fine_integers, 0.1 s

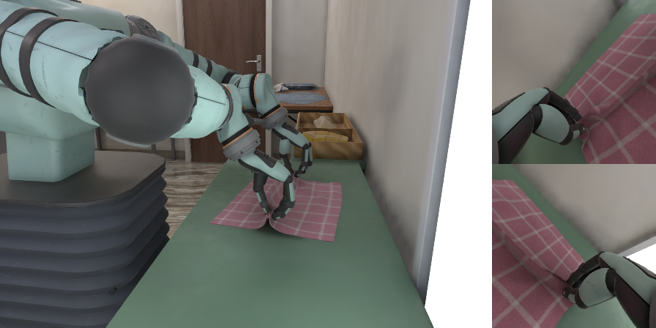R 439 -73 29, -4 0 -100, 99 -11 -4, 0, tips 13 34 103, 17 47 104, 4 48 104. L 469 150 30, -4 0 -100, -99 13 4, 1, tips 13 -34 103, 17 -47 104, 3 -47 104. Base. Camera 489 -668 297, -15 95 -29, 99 15 -1
43857,-7292,2937,-23188,-20732,449,39,1327,3435,10284,1695,4717,10420,403,4752,10401,46945,14954,2987,20530,-23357,-438,50,1333,-3413,10275,1734,-4722,10431,317,-4725,10383,0,0,0

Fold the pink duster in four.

43508,-7109,4093,-22878,-20820,620,0,1438,4432,9880,1675,4097,10197,409,4502,10303,46394,15114,4330,20555,-23179,-698,0,1456,-4382,9886,1697,-4010,10146,332,-4488,10286,-2,-10,0
